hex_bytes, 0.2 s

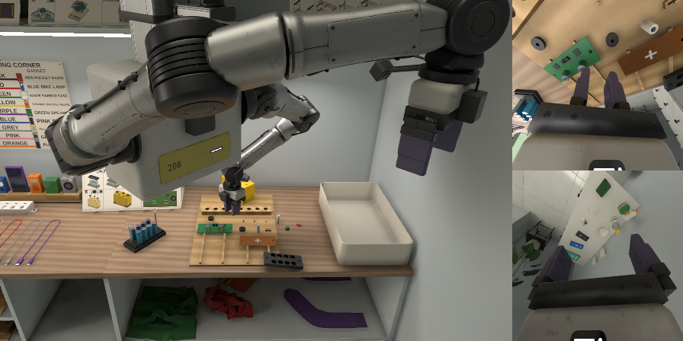R 246 221 482, 0 100 0, 69 0 72, 94. L -77 827 1230, 0 100 0, 75 0 -66, 26. Base. Camera 944, 1 47 88, 100 -2 0

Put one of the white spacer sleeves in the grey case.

80080080080080080000097C98D8AF8017FE829B8B800800800
